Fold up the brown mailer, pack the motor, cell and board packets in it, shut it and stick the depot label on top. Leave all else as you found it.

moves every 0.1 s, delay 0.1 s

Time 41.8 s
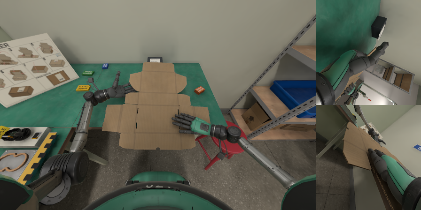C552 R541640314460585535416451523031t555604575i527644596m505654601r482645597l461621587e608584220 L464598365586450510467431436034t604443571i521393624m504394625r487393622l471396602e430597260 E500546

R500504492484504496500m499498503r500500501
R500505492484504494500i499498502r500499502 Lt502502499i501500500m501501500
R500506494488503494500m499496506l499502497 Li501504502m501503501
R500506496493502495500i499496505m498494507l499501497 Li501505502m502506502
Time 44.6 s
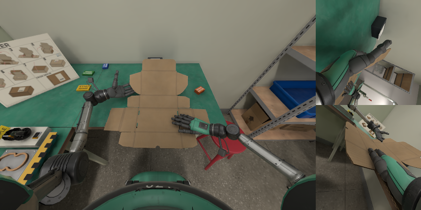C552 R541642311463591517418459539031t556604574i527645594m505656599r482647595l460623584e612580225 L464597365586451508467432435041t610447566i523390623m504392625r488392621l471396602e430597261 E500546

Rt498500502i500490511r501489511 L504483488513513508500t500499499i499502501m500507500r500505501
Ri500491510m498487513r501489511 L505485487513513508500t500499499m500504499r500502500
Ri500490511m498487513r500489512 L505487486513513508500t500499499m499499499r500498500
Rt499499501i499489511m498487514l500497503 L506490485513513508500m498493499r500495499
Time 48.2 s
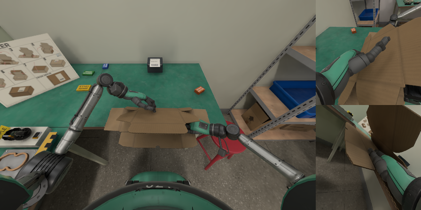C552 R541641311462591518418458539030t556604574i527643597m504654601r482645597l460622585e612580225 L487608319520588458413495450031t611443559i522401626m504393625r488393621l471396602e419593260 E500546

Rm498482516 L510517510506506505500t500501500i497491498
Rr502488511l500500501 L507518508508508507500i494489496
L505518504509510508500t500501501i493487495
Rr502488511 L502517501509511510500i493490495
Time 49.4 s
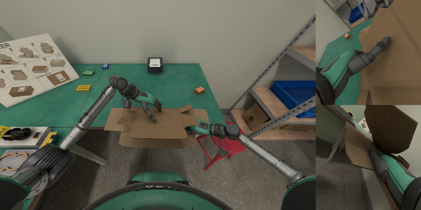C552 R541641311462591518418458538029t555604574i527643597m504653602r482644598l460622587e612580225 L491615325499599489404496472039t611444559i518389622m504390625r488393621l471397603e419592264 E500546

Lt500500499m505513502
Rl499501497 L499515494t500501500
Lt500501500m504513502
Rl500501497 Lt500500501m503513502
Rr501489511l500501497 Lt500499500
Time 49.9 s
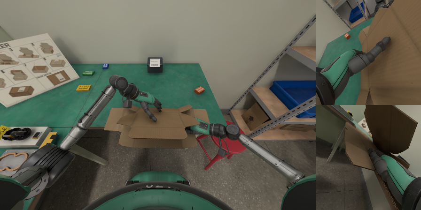C552 R541641311462591518418458538029t555604574i527643597m504653602r482644598l460622586e612580225 L491615325499599489404496472039t611444559i519389622m505391625r488393621l471396602e419591264 E500546

Rl500501496 Lm502513502
Ri499489510m498482515l499502496 Lt500501500
Rl499502495 Lt500501500
Rl500500501 Lm502513502
Ri500488511l500499502 Lt499499500
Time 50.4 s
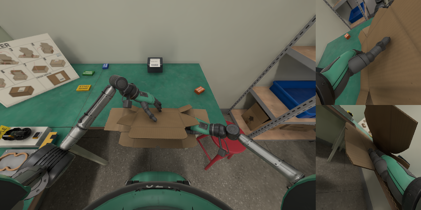C552 R541641311462591518418458539030t555604574i527643596m504654601r482645597l460624582e612580225 L491615325499599489404496472039t611444559i518389622m504391625r488393621l471397602e419591264 E500546

Rm498481516l500498503
Ri499488512m498481517 Lt500499500
Rm498480517r502488511l500500501 Lm503513502
Lt500500499
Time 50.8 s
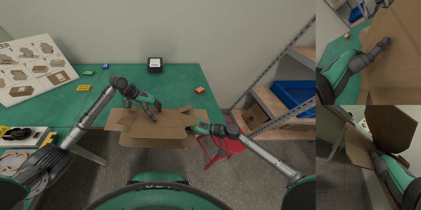C552 R541641311462591518418458539030t555604574i527643597m504654601r482645597l460623585e612580225 L491615325499599489404496472038t611443559i518389622m504391625r488393621l471397603e419591264 E500546

Lt501501499
Rm499480518 Lt501501499m504513502
Lt500500499
Lt500501500
Rr501488512 Lt500500501
Lt500499500
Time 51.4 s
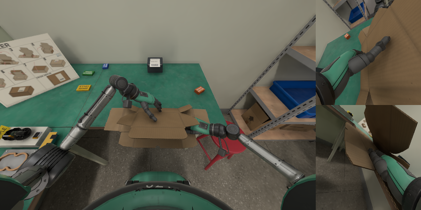C552 R541641311462591518418458539030t555604574i527643597m505654602r482645597l460623585e612580225 L491615325499599489404496472039t612444558i518389622m504391625r488393621l471397603e419591264 E500546

hold
Lt500501501
Rm498480518r501488511 Lt500501501m505513502
hold
hold
Ri499489511
Rm498480517
hold
Lm504513502
Rr501489511
hold
hold
Lm503513502
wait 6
Rr502489511
hold
hold
Ri500489510
Rm498479517
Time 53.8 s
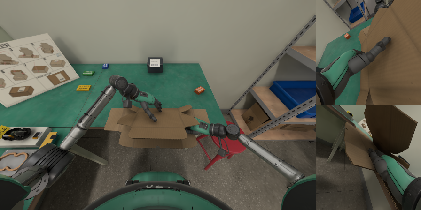C552 R541641311462591518418458539030t555604574i527643597m504654602r483645597l460623585e612580225 L491615325499599489404496472039t611444559i518389622m504391625r488393621l471397603e419591264 E500546

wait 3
Ri499489511m498479518
Rr501489511
hold
Lm502513502
Rr501488511
hold
hold
Rm498479519 Lm503513502
hold
hold
Rm498479518 Lm504513502
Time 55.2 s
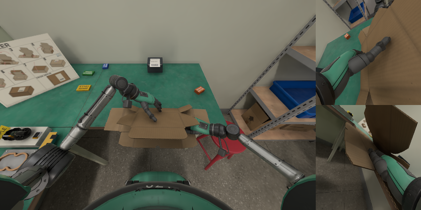C552 R541641311462591518418458539030t555604574i527643597m504654602r482645597l460623585e612580225 L491615325499599489404496472039t611444559i518390622m504391625r488393621l471397603e419591264 E500546

Rm498480518
L498514495492499504500
Rm498480517r501489511 L498512494485493501500
Rm498479518 L498508494481489498500
L497505493480488497500
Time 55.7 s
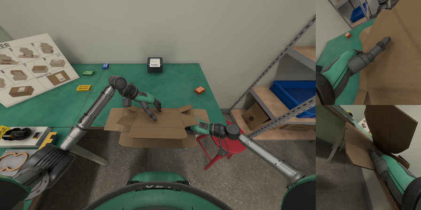C552 R541641311462591518418458538030t555604574i527643597m504654602r482645597l460623585e612580225 L491615324503598482406497467039t611444559i519390622m504390625r488393621l471397603e420592263 E500546

Rm498479517l501498502 L494499490481489496500i504506502
L489491484485492497500m502514502
Rl500499501 L483484483487493497500i504505502m501514502
Rl500501499 L477479485486492495500m499513501
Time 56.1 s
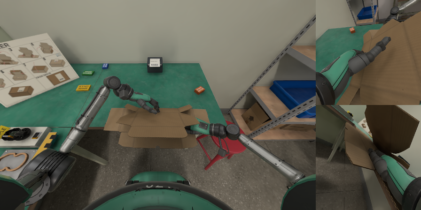C552 R541641311461591518418458538030t555604574i527643597m505653602r483645597l460622586e612580225 L489612320517591462413496451036t611444559i523394624m506392626r488393621l471397603e419594260 E500546

Rm498479518 L474477492485491494500m497510500
Ri499489510l500500499 L473478499484490492500m496503499
L475481508483489491500m496493499
Rm498479518 L479485514482489490500m497487498
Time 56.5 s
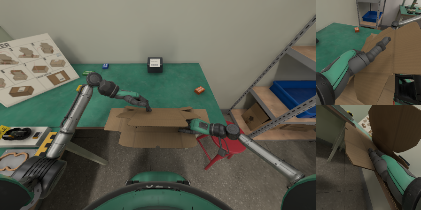C552 R541641311462591518418458539030t555604574i527643597m504653602r482645597l460623585e612580225 L479602316531580448420493441029t611444559i526397625m503403626r488393621l471397603e415593256 E500546

L483488518481489489500m500487498
Ri499489511l500500501 L485490520481489489500m503488497
L488492521482490489500m503499500
L491495523482491489500m502505501
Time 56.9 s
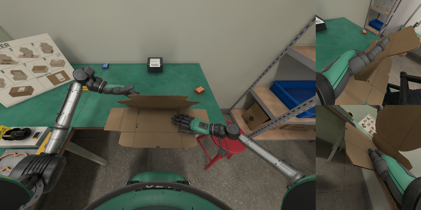C552 R541641311462591518418458538030t555604574i527643597m504653602r482645597l460623584e612580225 L472595321552557436429488431037t611444559i526397625m502387624r488393621l471397603e415592259 E500546

Ri499489511 L494497525481491489500m501507502
L496498526481491489500m500504501
L497499527481491490500m500502501
L498500529480492492500
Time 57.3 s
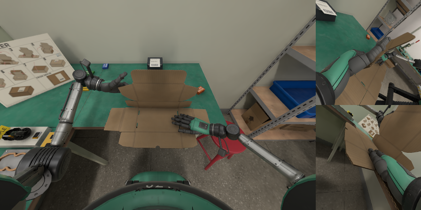C552 R541641311462591518418458538030t555604574i527643597m504653602r482645597l460623585e612580225 L469592331568528432435479426034t611444559i526397625m504393625r488393621l471397603e418591265 E500546

Rl500501499 L499501524483494494500
Rm498479519l500499500 L500501513
Rl500500499 L501501504
Rl500499500
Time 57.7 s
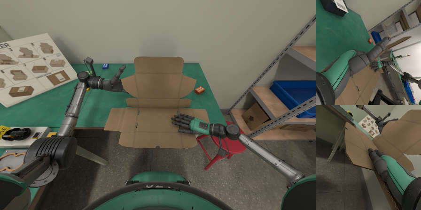C552 R541641311462591518418458538030t555604574i527643597m504654602r482645597l460623585e612580225 L469591340575506434439468427034t611444559i526397625m504393625r488393621l471397603e421588271 E500546

Rm498480518
hold
Rm498481517
L501502503
L501502504
hold
